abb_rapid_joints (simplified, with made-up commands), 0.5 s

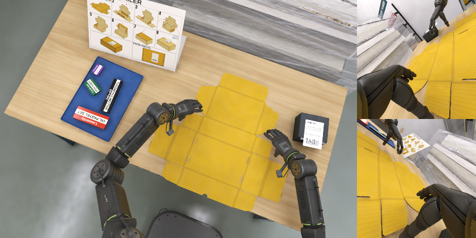R joints 41 36 -41 83 69 -49 -24, 615 -157 856, 17 17 -97, 69 69 24, 81, tips 13 -10 103, 18 89 104, 3 90 105, -11 90 102, -24 88 86. L joints 39 39 -36 81 75 -51 -32, 614 201 856, 17 -17 -97, -68 69 -24, 81, tips 13 10 103, 18 -89 104, 3 -90 105, -11 -90 102, -24 -88 86. Torso joints 711. Base. Camera 218 115 2165, 26 9 -96, 36 -93 1
T_ROB_R: MoveAbsJ [40.8,36.2,-41.2,82.9,68.9,-48.7,-23.9], v10, fine, tool0;
T_ROB_R: g_MoveTo 80.6;
T_ROB_R: Set_thumb [12.6,-10.4,103.3];
T_ROB_R: Set_index [17.7,89.0,104.3];
T_ROB_R: Set_middle [3.3,89.7,105.3];
T_ROB_R: Set_ring [-10.5,90.0,102.2];
T_ROB_R: Set_little [-23.7,87.9,85.7];
T_ROB_L: MoveAbsJ [38.7,39.0,-36.3,80.8,74.9,-50.8,-32.1], v10, fine, tool0;
T_ROB_L: g_MoveTo 80.6;
T_ROB_L: Set_thumb [12.6,10.4,103.3];
T_ROB_L: Set_index [17.7,-89.0,104.3];
T_ROB_L: Set_middle [3.4,-89.5,105.2];
T_ROB_L: Set_ring [-10.6,-90.1,102.1];
T_ROB_L: Set_little [-23.7,-87.9,85.7];
Set_torso [710.8];
Set_base [0.0,0.0,0.0];

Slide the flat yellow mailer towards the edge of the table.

T_ROB_R: MoveAbsJ [37.1,35.2,-41.8,81.4,68.3,-44.7,-26.3], v80, fine, tool0;
T_ROB_R: Set_thumb [12.5,-10.3,103.3];
T_ROB_R: Set_index [17.8,89.0,104.3];
T_ROB_R: Set_ring [-10.6,89.9,102.2];
T_ROB_R: Set_little [-23.7,87.8,85.8];
T_ROB_L: MoveAbsJ [35.3,37.2,-37.1,79.4,73.5,-46.9,-34.0], v80, fine, tool0;
